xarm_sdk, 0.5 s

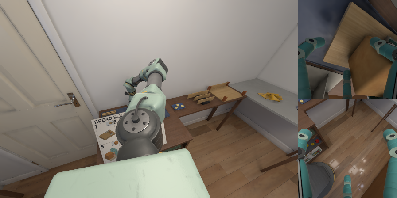R 434 -61 410, 48 56 -67, 54 -80 -28, 142, tips 0 -82 147, 71 41 147, -71 41 147. L 44 729 88, 15 4 -99, 26 96 8, 97, tips 0 56 146, 49 -28 147, -49 -29 147. Base. Head 80 40. Camera 39 86 709, 13 75 -65, 98 -17 0
right.set_servo_cartesian([433.7, -60.8, 409.6, -157.1, -43.4, 17.8])
right.set_gripper_position(850)
right.move_thumb(0.0, -81.8, 146.7)
right.move_index(70.7, 40.8, 146.7)
right.move_middle(-70.7, 40.8, 146.7)
left.set_servo_cartesian([44.0, 728.9, 88.3, 175.6, 7.6, 164.6])
left.set_gripper_position(579)
left.move_thumb(0.0, 56.4, 146.0)
left.move_index(48.8, -28.1, 146.7)
left.move_middle(-48.6, -29.0, 146.6)
base.move(0.0, 0.0, 0.0)
head.move(79.9, 40.2)

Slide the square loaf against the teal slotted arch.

right.set_servo_cartesian([434.0, -60.7, 409.4, -157.0, -43.5, 17.7])
left.set_servo_cartesian([20.4, 723.1, 115.6, 175.4, 7.3, 164.6])
left.set_gripper_position(609)
left.move_thumb(0.0, 60.8, 146.6)
left.move_index(52.0, -30.2, 146.7)
left.move_middle(-52.8, -29.9, 146.7)
